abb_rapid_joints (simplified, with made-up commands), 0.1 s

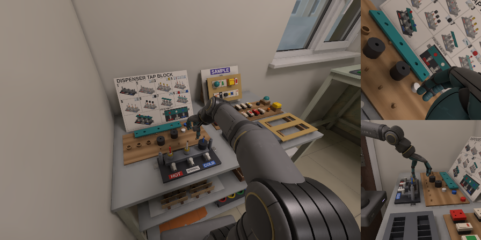R joints -4 -8 -12 111 20 44 -37, 460 -6 110, 0 -1 -100, 95 31 0, 55, tips 12 5 105, 18 73 105, 4 73 106. Torso joints 413. Camera 24 142 538, 77 -15 -62, -20 -98 0
MoveAbsJ [-3.5,-8.1,-11.7,111.5,19.7,44.3,-36.8], v10, fine, tool0;
g_MoveTo 55.3;
Set_thumb [12.1,5.1,104.6];
Set_index [17.6,73.2,105.2];
Set_middle [3.6,72.9,105.6];
Set_torso [413.3];

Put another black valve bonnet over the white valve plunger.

MoveAbsJ [-5.5,-0.2,-13.6,105.6,29.8,47.7,-52.6], v400, fine, tool0;
g_MoveTo 55.8;
Set_thumb [12.0,4.9,104.5];
Set_index [17.6,73.4,105.2];
Set_middle [3.7,73.0,105.6];
